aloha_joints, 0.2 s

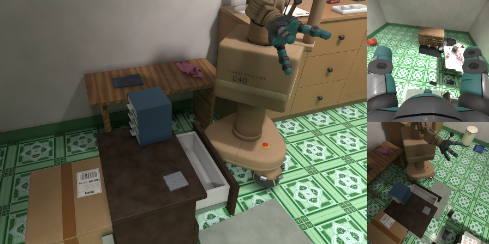R joints -3 15 152 68 50 41, 515 179 1006, 61 74 -29, 61 -67 -42, 133, tips 0 -80 120, 70 40 120, -70 40 120. Torso joints 19. Camera 1373 201 1321, -73 -33 -60, -42 91 2
[-0.051, 0.264, 2.649, 1.181, 0.872, 0.717, 1.00, 0.000, -0.080, 0.120, 0.070, 0.040, 0.120, -0.070, 0.040, 0.120, 0.019]

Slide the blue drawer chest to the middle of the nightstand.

[-0.051, 0.265, 2.650, 1.181, 0.872, 0.717, 1.00, 0.000, -0.080, 0.120, 0.070, 0.040, 0.120, -0.070, 0.040, 0.120, 0.019]
